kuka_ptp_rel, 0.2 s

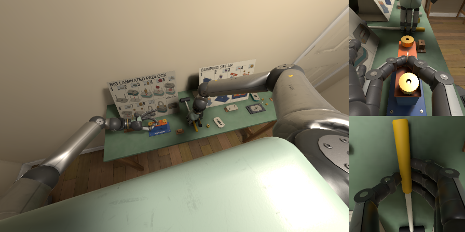R joints 74 47 -110 99 -58 -17 51, 464 -263 869, 5 1 -100, 4 100 1, 12, tips 0 -17 144, 23 13 147, 0 13 146, -23 13 146. L joints 34 34 -55 77 -53 28 104, 485 -2 952, -6 -95 -30, -100 8 -4, 0, tips 0 8 144, 23 -77 145, 0 -5 146, -23 -78 145. Torso joints 887. Base. Head -16 58. Camera 120 -19 1599, 50 -15 -85, -28 -96 0

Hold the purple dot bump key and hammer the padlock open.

R: PTP_REL {A1 -0.50, A2 3.22, A3 1.13, A4 0.39, A5 3.15, A6 3.44, A7 -3.03}
R: GRIP(0.0)
L: PTP_REL {A1 -0.05, A2 0.05, A3 0.03, A4 0.11, A5 0.02, A6 -0.03, A7 0.02}
